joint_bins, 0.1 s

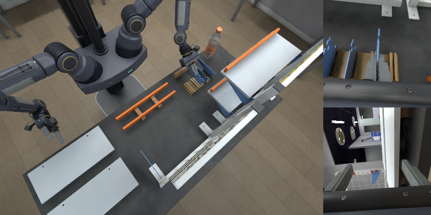R joints 76 55 -18 117 -84 -102 80, 275 -472 83, 100 0 -4, -4 0 -100, 94. L joints 71 34 39 132 -8 -28 132, 442 357 109, 77 0 -64, -1 -100 0, 3. Torso joints 510. Base. Camera 713 -171 912, -26 26 -93, 64 77 4

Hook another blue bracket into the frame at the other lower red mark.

128 128 128 128 128 128 128 218 107 126 124 131 149 120 123 1 128 128 128 128
